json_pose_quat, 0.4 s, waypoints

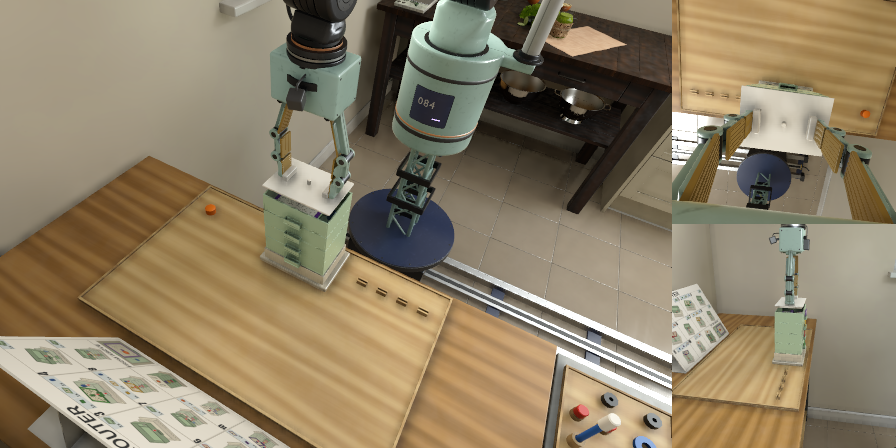R 790 -68 270, 0 0 -100, 0 -100 0, 101. Base. Camera 1316 220 784, -63 -26 -73, -47 88 9
{"arm": {"position": [0.790, -0.068, 0.270], "rotation": [0.001, 1.000, 0.001, -0.001], "gripper": 0.101}, "base": [0.000, 0.000, 0.000]}

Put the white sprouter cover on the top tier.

{"arm": {"position": [0.790, -0.068, 0.261], "gripper": 0.094}}
